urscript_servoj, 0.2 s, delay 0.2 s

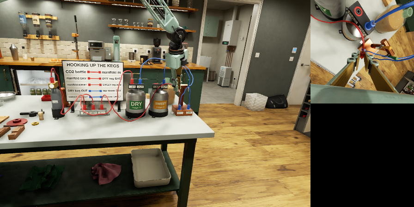R joints -25 58 72 19 34 -121, 968 514 223, 20 30 -93, 71 61 34, 17. Torso joints 225. Camera 613 -580 497, 18 93 -33, 98 -18 5
servoj([-0.4424, 1.0061, 1.2511, 0.3369, 0.5958, -2.1076])
rq_move(230)
set_torso([0.225])

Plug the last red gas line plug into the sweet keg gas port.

servoj([-0.3948, 0.9722, 1.3031, 0.6932, 0.7061, -2.2012])
rq_move(254)
